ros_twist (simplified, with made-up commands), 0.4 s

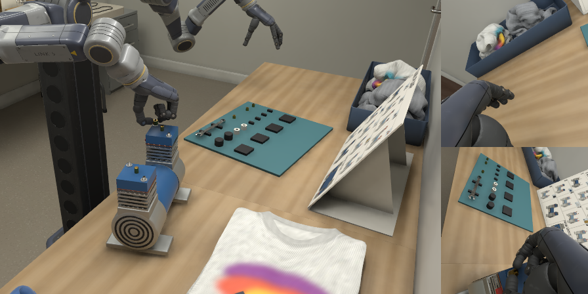R 384 -299 976, -1 0 -100, 50 87 -1, 4, tips 19 32 106, 19 59 108, 6 44 70, -10 40 63, -22 40 57. L 374 447 975, 0 0 -100, -97 -26 0, 96, tips 15 12 123, 21 -106 124, 4 -106 125, -13 -107 122, -28 -104 102. Base. Camera 857 -1070 1425, -33 81 -49, 91 40 5

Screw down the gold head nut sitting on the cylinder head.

right_twist: {linear: {x: 0.000, y: 0.000, z: 0.000}, angular: {x: 0.00, y: 0.00, z: 0.00}}
right_gripper: {position: 0.000}
right_thumb: {thumb_x: -0.028, thumb_y: 0.008, thumb_z: 0.000}
right_index: {index_x: 0.021, index_y: -0.011, index_z: 0.001}
right_middle: {middle_x: 0.000, middle_y: 0.000, middle_z: 0.000}
right_ring: {ring_x: 0.000, ring_y: 0.000, ring_z: 0.000}
right_little: {little_x: 0.000, little_y: 0.000, little_z: 0.000}
left_twist: {linear: {x: 0.000, y: 0.000, z: 0.000}, angular: {x: 0.00, y: 0.00, z: 0.00}}
left_gripper: {position: 0.096}
left_thumb: {thumb_x: 0.000, thumb_y: 0.000, thumb_z: 0.000}
left_index: {index_x: 0.000, index_y: 0.000, index_z: 0.000}
left_middle: {middle_x: 0.000, middle_y: 0.000, middle_z: 0.000}
left_ring: {ring_x: 0.000, ring_y: 0.000, ring_z: 0.000}
left_little: {little_x: 0.000, little_y: 0.000, little_z: 0.000}
cmd_vel: {linear: {x: 0.000, y: 0.000}, angular: {z: 0.000}}
